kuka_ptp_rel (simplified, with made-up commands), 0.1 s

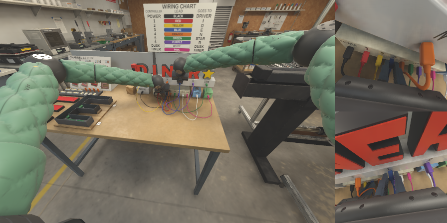R joints 111 18 -116 89 -111 59 -99, 961 34 1013, 64 0 -77, 0 -100 0, 17. L joints 102 38 -115 96 -121 43 -98, 959 141 912, 64 -19 -74, 0 -97 24, 13. Torso joints 601. Base. Head 8 38. Camera 150 14 1372, 77 11 -63, 14 -99 0

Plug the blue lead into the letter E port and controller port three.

R: PTP_REL {A1 0.07, A2 0.04, A3 0.01, A4 0.13, A5 -0.04, A6 0.04, A7 0.08}
R: GRIP(26.8)
L: PTP_REL {A1 0.05, A2 0.05, A3 0.01, A4 0.12, A5 -0.07, A6 0.06, A7 0.08}
L: GRIP(26.8)
